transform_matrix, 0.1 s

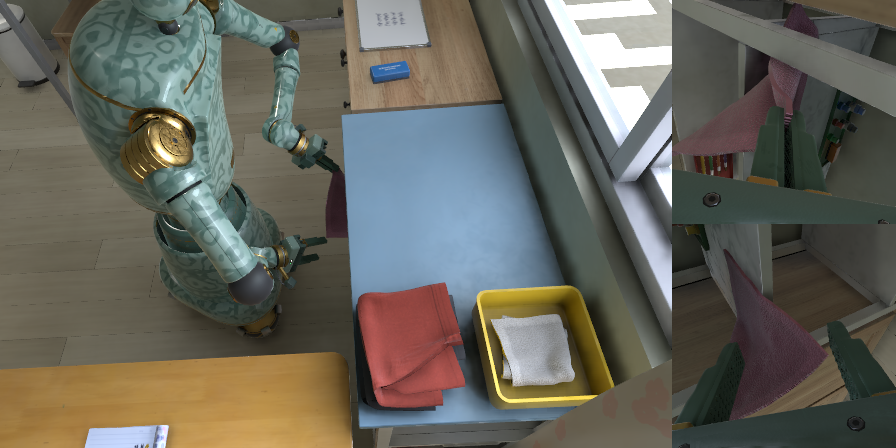R 366 -148 524, 79 40 -47, -41 -23 -88, 64. L 426 77 621, 71 -12 -70, 69 -11 72, 3. Base. Camera 466 -836 1695, -3 55 -83, 100 -4 -6
right matrix: 0.460 -0.408 0.789 0.366 -0.888 -0.226 0.401 -0.148 0.015 -0.885 -0.466 0.524; gripper: 0.064
left matrix: 0.163 0.688 0.707 0.426 0.987 -0.108 -0.123 0.077 -0.009 0.717 -0.697 0.621; gripper: 0.003
base: 0.000 0.000 0.000

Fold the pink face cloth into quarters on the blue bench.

right matrix: 0.558 -0.316 0.767 0.364 -0.830 -0.223 0.512 -0.133 0.009 -0.922 -0.387 0.503
left matrix: 0.164 0.689 0.706 0.426 0.986 -0.109 -0.123 0.077 -0.008 0.716 -0.698 0.620; gripper: 0.001
